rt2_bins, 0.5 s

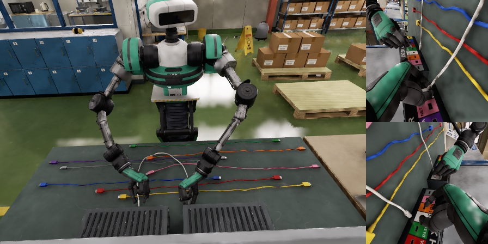R 602 -152 63, 70 0 -72, 1 100 0, 12, tips 15 28 124, 15 66 126, 6 44 74, -10 41 66, -21 39 59. L 621 48 39, 71 0 -71, 0 100 1, 0, tips 15 -36 124, 16 -57 125, 6 -44 70, -9 -40 62, -21 -40 55. Base. Camera 1079 38 795, -81 0 -59, 2 100 -3

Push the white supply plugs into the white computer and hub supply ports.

0 128 128 128 128 128 128 221 128 128 128 128 128 128 128 128 128 128 128 128 128 128 128 129 129 128 128 128 128 255 128 128 128 128 128 128 128 128 125 128 127 125 127 127 125 128 128 128
